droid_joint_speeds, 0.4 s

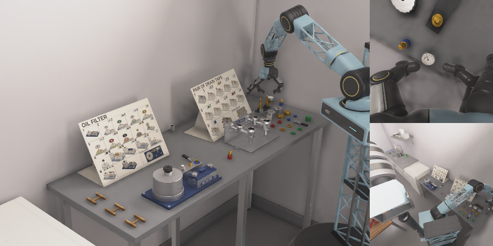R joints 74 62 -22 74 19 47 -68, 84 -826 67, -10 -3 -99, 86 -50 -7, 50, tips 0 -37 159, 30 125 156, 0 35 161, -30 125 157. Torso joints 610. Base. Camera 1492 1868 1209, -28 -87 -41, -95 30 1

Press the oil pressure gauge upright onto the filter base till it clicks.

[0.02, 0.03, 0.01, -0.01, 0.00, -0.02, -0.01, 0.67, 0.000, 0.000, 0.000, 0.000, 0.000, 0.000, 0.000, 0.000, 0.000, 0.000, 0.000, 0.000, -0.001, 0.000, 0.000, 0.000]
